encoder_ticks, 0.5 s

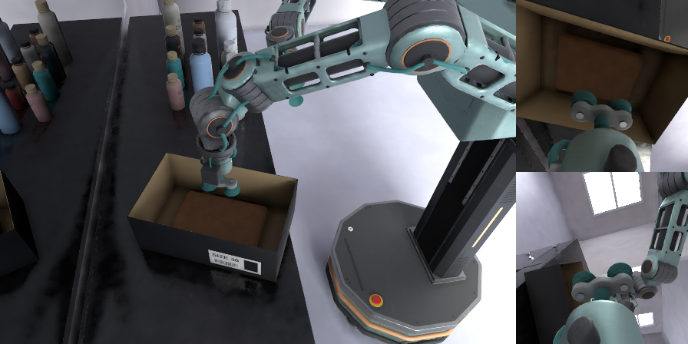R joints 81 44 88 113 -1 -21 -10, 491 14 1090, 0 100 -1, 1 1 100, 40. L joints 123 0 17 66 25 -54 55, 676 183 998, 1 0 -100, -92 40 -1, 40. Torso joints 673. Camera 674 704 1610, -9 -67 -74, -99 14 0
2967,2553,3044,3332,2036,1806,1933,40,3443,2048,2244,2804,2334,1435,2677,40,673

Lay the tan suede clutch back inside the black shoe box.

2967,2552,3044,3329,2036,1805,1933,40,3633,2121,2291,3088,2365,1510,2709,40,672
